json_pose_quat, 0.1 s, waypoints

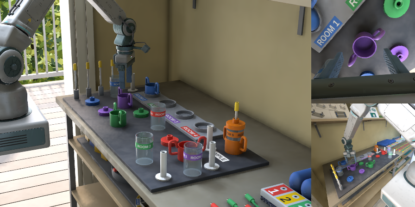R 555 209 113, 0 0 -100, -63 -78 0, 80. Base. Camera -119 -1502 656, 40 86 -33, 91 -42 0
{"arm": {"position": [0.555, 0.209, 0.113], "rotation": [0.000, -0.943, 0.332, -0.002], "gripper": 0.080}, "base": [0.000, 0.000, 0.000]}

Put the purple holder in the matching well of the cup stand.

{"arm": {"position": [0.551, 0.209, 0.071], "rotation": [-0.001, -0.943, 0.333, 0.000]}}
